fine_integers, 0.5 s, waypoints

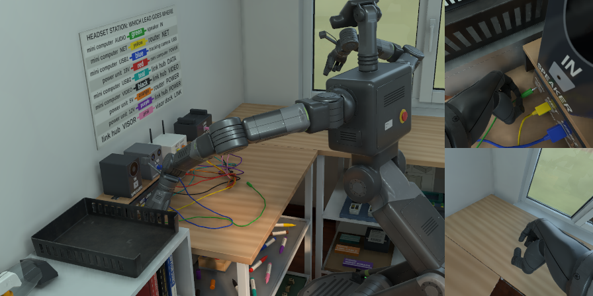R 397 -335 327, 35 21 -91, 52 -85 1, 6, tips 18 32 107, 18 63 107, 7 44 74, -10 40 66, -21 39 59. L 495 590 15, 44 -13 -89, 27 -92 27, 0, tips 17 -39 108, 19 -53 110, 6 -45 62, -10 -44 55, -23 -42 50. Base. Camera -786 1531 907, 65 -66 -38, -73 -68 -6
39713,-33538,32718,-28580,-8086,-6157,642,1768,3188,10654,1781,6265,10743,666,4394,7427,-951,4014,6570,-2132,3918,5935,49499,59008,1486,28185,4803,6296,0,1694,-3882,10753,1869,-5305,10956,639,-4550,6190,-1040,-4400,5542,-2276,-4186,5014,0,0,0

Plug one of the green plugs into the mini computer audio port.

39731,-33533,32713,-28576,-8082,-6160,616,1762,3208,10651,1790,6286,10744,663,4403,7447,-955,4009,6534,-2072,3899,5912,49822,59011,1561,28183,4799,6298,45,1947,-5482,9718,2279,-3609,9716,639,-4553,6208,-1048,-4407,5544,-2205,-4224,4941,18,3,-5
